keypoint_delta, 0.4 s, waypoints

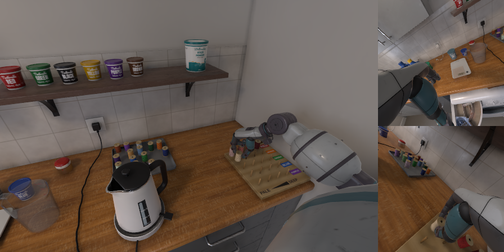R 242 553 658, -7 100 6, -71 -9 69, 13, tips 21 33 153, 23 80 155, 9 55 80. L -604 305 -72, 0 100 0, 64 0 -77, 119, tips 21 14 152, 30 -130 154, 6 -130 154. Base. Head -39 32. Camera 631, 0 52 85, 100 0 0

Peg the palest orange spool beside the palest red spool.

R500512500504501497498500504t500497500i500504500m500500500 L500500500 B500500500 E501500
